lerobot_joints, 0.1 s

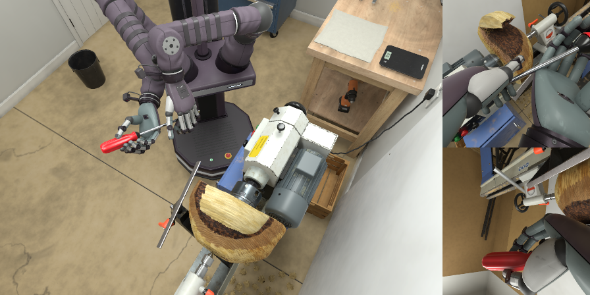R joints 53 3 67 112 52 -44 138, 648 -338 1370, 69 -53 50, 66 15 -74, 18, tips 16 25 139, 20 61 141, 4 55 139, -12 52 135, -28 55 120. L joints -20 47 58 74 -70 89 109, 552 -209 1283, -7 -38 -92, -87 -43 25, 0, tips 71 -109 89, 23 -80 119, 5 -84 127, -13 -78 121, -31 -68 103. Torso joints 574. Camera 1102 -148 2053, -47 9 -88, 24 97 -3
{"right_j1.pos": 52.6, "right_j2.pos": 3.4, "right_j3.pos": 67.0, "right_j4.pos": 111.7, "right_j5.pos": 52.1, "right_j6.pos": -43.6, "right_j7.pos": 138.1, "right_grip.pos": 15, "right_thumb_x.pos": 15.5, "right_thumb_y.pos": 25.3, "right_thumb_z.pos": 139.0, "right_index_x.pos": 20.0, "right_index_y.pos": 61.0, "right_index_z.pos": 140.9, "right_middle_x.pos": 4.1, "right_middle_y.pos": 54.9, "right_middle_z.pos": 139.5, "right_ring_x.pos": -12.0, "right_ring_y.pos": 51.5, "right_ring_z.pos": 134.5, "right_little_x.pos": -28.0, "right_little_y.pos": 54.7, "right_little_z.pos": 120.3, "left_j1.pos": -20.3, "left_j2.pos": 47.0, "left_j3.pos": 58.1, "left_j4.pos": 74.2, "left_j5.pos": -70.1, "left_j6.pos": 89.2, "left_j7.pos": 109.0, "left_grip.pos": 0, "left_thumb_x.pos": 71.5, "left_thumb_y.pos": -109.0, "left_thumb_z.pos": 88.9, "left_index_x.pos": 22.6, "left_index_y.pos": -79.9, "left_index_z.pos": 119.4, "left_middle_x.pos": 4.6, "left_middle_y.pos": -83.8, "left_middle_z.pos": 126.5, "left_ring_x.pos": -12.8, "left_ring_y.pos": -77.5, "left_ring_z.pos": 120.5, "left_little_x.pos": -30.8, "left_little_y.pos": -67.9, "left_little_z.pos": 102.6, "t1.pos": 573.7}

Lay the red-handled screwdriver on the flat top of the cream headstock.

{"right_j1.pos": 52.6, "right_j2.pos": 3.3, "right_j3.pos": 67.0, "right_j4.pos": 111.6, "right_j5.pos": 52.4, "right_j6.pos": -43.4, "right_j7.pos": 138.0, "right_grip.pos": 2, "right_thumb_x.pos": 21.0, "right_thumb_y.pos": 58.3, "right_thumb_z.pos": 127.0, "right_index_x.pos": 18.8, "right_index_y.pos": 31.4, "right_index_z.pos": 126.3, "right_middle_x.pos": 4.8, "right_middle_y.pos": 51.3, "right_middle_z.pos": 137.7, "right_ring_x.pos": -12.0, "right_ring_y.pos": 49.4, "right_ring_z.pos": 133.6, "right_little_x.pos": -27.9, "right_little_y.pos": 55.7, "right_little_z.pos": 120.3, "left_j1.pos": -20.7, "left_j2.pos": 47.1, "left_j3.pos": 57.9, "left_j4.pos": 73.9, "left_j5.pos": -70.1, "left_j6.pos": 89.5, "left_j7.pos": 109.1, "left_grip.pos": 0, "left_thumb_x.pos": 71.8, "left_thumb_y.pos": -109.1, "left_thumb_z.pos": 89.4, "left_index_x.pos": 22.6, "left_index_y.pos": -79.9, "left_index_z.pos": 119.3, "left_middle_x.pos": 4.3, "left_middle_y.pos": -83.8, "left_middle_z.pos": 127.1, "left_ring_x.pos": -13.2, "left_ring_y.pos": -77.3, "left_ring_z.pos": 120.9, "left_little_x.pos": -30.8, "left_little_y.pos": -67.8, "left_little_z.pos": 102.5, "t1.pos": 573.8}
